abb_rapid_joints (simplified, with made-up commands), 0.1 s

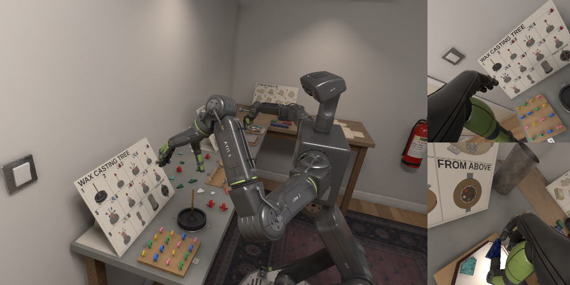R joints 86 80 -95 55 69 -53 47, 434 -756 87, 1 1 -100, 47 -88 0, 21, tips 16 21 107, 17 70 108, 6 44 67, -10 42 60, -22 41 54. L joints 81 68 -30 105 78 -109 26, 428 388 360, 1 0 -100, -100 -1 -1, 96, tips 15 12 123, 21 -106 124, 4 -106 125, -13 -107 122, -28 -104 102. Torso joints 424. Base. Camera 154 1019 736, 26 -88 -40, -95 -31 7
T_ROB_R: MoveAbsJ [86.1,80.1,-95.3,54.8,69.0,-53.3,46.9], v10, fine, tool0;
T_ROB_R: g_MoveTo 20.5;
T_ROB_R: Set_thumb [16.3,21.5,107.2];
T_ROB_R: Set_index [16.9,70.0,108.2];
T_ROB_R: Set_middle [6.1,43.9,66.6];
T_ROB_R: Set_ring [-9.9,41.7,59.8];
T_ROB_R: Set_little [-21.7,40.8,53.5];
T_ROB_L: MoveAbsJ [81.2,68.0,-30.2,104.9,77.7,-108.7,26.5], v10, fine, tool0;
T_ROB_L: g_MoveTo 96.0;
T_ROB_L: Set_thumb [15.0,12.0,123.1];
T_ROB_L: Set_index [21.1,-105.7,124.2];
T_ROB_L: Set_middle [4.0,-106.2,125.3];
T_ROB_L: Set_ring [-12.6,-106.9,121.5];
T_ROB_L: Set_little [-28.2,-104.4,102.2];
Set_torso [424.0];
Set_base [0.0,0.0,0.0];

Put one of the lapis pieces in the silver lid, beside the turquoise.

T_ROB_R: MoveAbsJ [83.9,77.0,-97.4,52.0,64.7,-56.7,62.5], v150, fine, tool0;
T_ROB_R: g_MoveTo 5.6;
T_ROB_R: Set_thumb [16.2,24.0,106.1];
T_ROB_R: Set_index [17.8,64.4,105.9];
T_ROB_R: Set_middle [6.1,43.9,66.7];
T_ROB_R: Set_ring [-9.9,41.7,59.5];
T_ROB_R: Set_little [-21.4,40.8,53.5];
T_ROB_L: MoveAbsJ [81.2,68.0,-30.2,104.9,77.7,-108.8,26.5], v10, fine, tool0;
Set_base [0.0,0.1,0.0];
